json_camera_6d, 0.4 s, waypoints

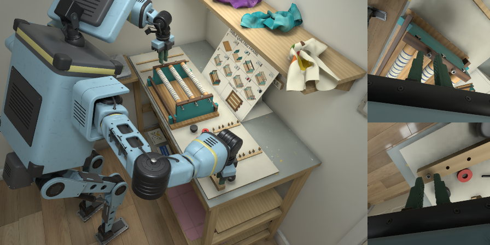R 140 212 1103, -3 70 71, -22 -70 68, 20. L -103 -315 1465, -3 70 71, 67 -51 54, 20. Base. Camera 992, 3 -70 -71
{"right": {"position": [0.140, 0.212, 1.103], "rotation": [-0.975, 0.134, -0.180, -0.221, -0.699, 0.680], "gripper": 0.020}, "left": {"position": [-0.103, -0.315, 1.465], "rotation": [-0.742, -0.496, 0.452, 0.670, -0.513, 0.537], "gripper": 0.020}, "base": [0.000, 0.000, 0.000]}

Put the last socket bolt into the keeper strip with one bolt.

{"right": {"position": [0.141, 0.224, 1.115], "rotation": [-0.975, 0.135, -0.179, -0.221, -0.699, 0.680], "gripper": 0.020}, "left": {"position": [-0.102, -0.305, 1.475], "rotation": [-0.737, -0.499, 0.456, 0.675, -0.509, 0.534], "gripper": 0.020}, "base": [0.000, 0.000, 0.000]}
